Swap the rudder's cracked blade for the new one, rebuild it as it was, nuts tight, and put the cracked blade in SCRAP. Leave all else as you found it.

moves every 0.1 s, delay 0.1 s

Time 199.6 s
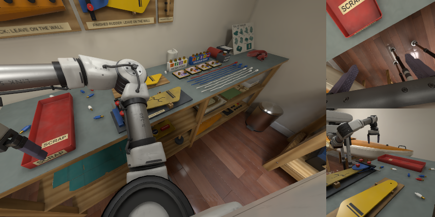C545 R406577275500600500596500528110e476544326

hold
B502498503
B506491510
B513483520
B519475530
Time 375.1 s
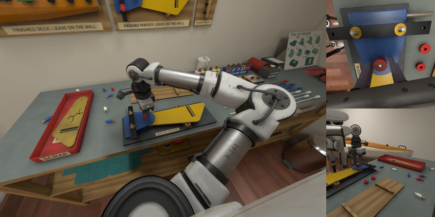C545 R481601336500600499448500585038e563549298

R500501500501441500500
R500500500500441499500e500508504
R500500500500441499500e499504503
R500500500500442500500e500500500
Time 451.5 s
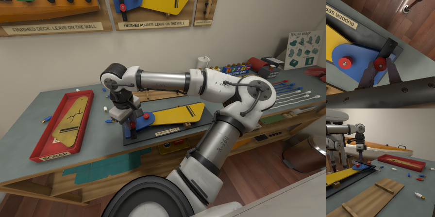C545 R467599321500600500441500420027e556546305

R500500500500559500500e500497498
R500500500500558500500e500500500
R500500500500559500500e500504502
R500500500500559500500e500500500
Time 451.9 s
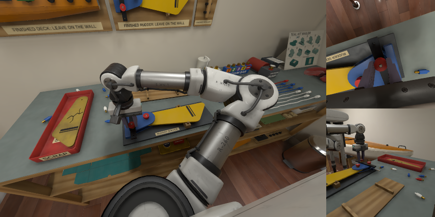C545 R467599321500600500400500502027e556546305

R500500500500558500500e501500500
R500500500500558500500e500497499
R500500500500559500500e500500500
R500500500500559500500
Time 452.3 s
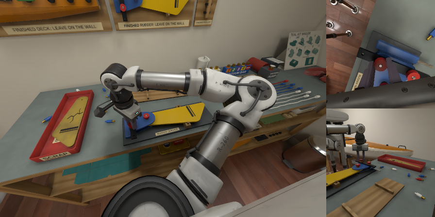C545 R467599321500600500427500568027e556545304

R500500500500555500511e499481490
R500500500500536500500
R500500500500515500500
hold
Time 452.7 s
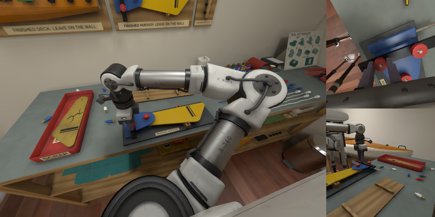C545 R467600321500600500493500600038e556539301

hold
hold
hold
R500500500500476500500
R500500500500452500500
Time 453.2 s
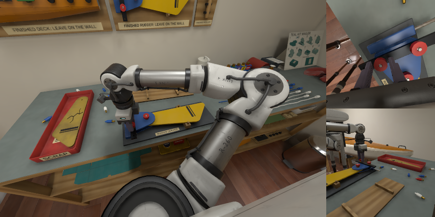C545 R467600321500600500491500600038e556539301

R500500501500442500500e502532516
R500500501500441500500
R500500500500441500500
R500500500500441500500e498517508
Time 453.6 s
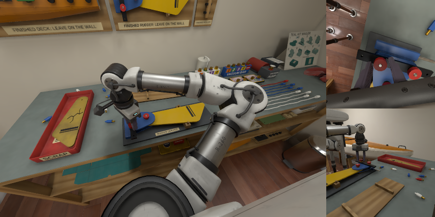C545 R467599321500600499414500551038e556553308

R500500500500441500500e499511505
R500500500500441500500e500500500
R500501500500441500500e500500500
R500500500500441500500e500497499
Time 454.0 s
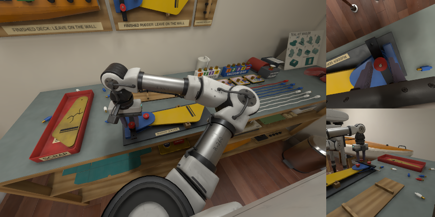C545 R467599321500600500405500469038e556555309

R500500500500440500500e501503501
R500500500500440500500e501501500
R500500499500441501500e501501499
R500500500500441500500e501501500
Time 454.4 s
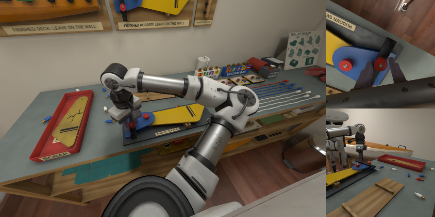C545 R467599321500600500461500408038e556556309

R500500500500441500500e500497499
R500500500500441500500e500500500
R500500500500441500500e501498499
R500500500500440500500e500500500
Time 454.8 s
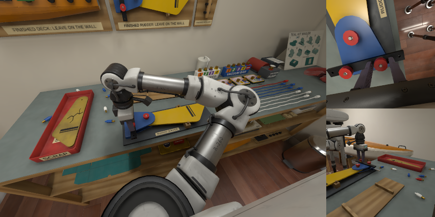C545 R467599321500600500544500410038e556556309

R500500500500441500500e500500500
R500500500500441500500e500505502
R500500500500441500500e500502501
R500500500500444500462e500501500
